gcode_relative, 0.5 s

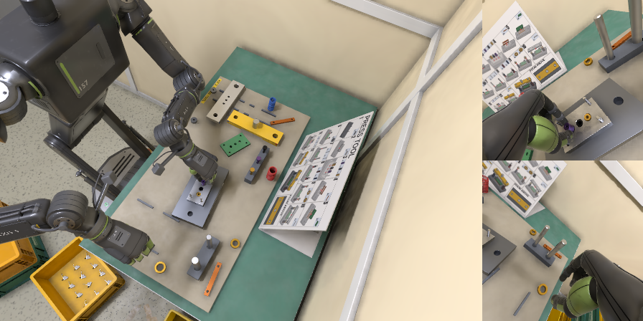R 460 -329 176, 0 0 -100, 100 8 0, 14, tips 15 26 125, 15 67 125, 6 43 74, -10 41 66, -21 39 60. L 485 -57 73, 0 0 -100, -100 -7 0, 2, tips 16 -33 125, 16 -57 126, 7 -44 67, -10 -42 59, -21 -41 54. Base. Camera 719 -380 972, -16 44 -88, 89 46 7

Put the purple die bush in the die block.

T1 G91 G1 X0.0 Y0.0 Z0.0 A0.0 B0.0 C0.0 S14.2
T2 G91 G1 X0.4 Y0.8 Z-5.3 A0.0 B0.0 C0.0 S0.0
